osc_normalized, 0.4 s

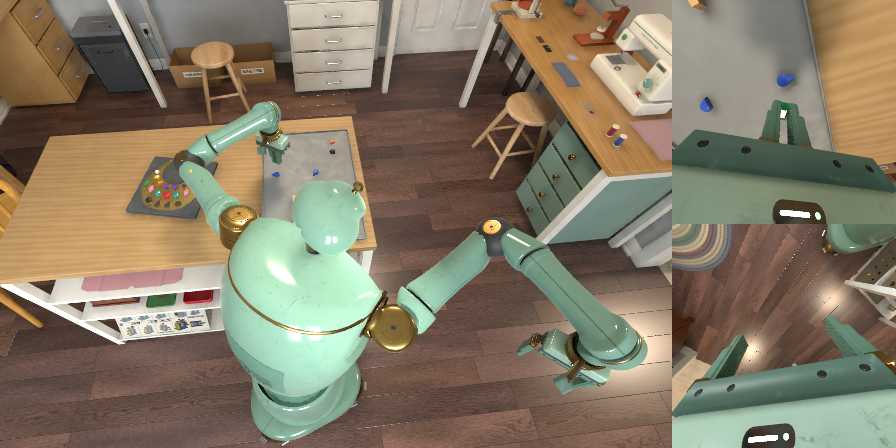R 258 -565 193, 0 0 -100, 0 100 0, 110. L 481 418 63, 3 0 -100, -12 99 -1, 11. Base. Camera -139 -261 1009, 45 30 -84, 56 -83 0

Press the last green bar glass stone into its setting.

[0.000, 0.000, 0.000, 0.000, 0.000, 0.000, -1.00, -0.498, 0.344, -0.010, -0.006, 0.003, 0.155, 1.00, 0.000, 0.000, 0.000]
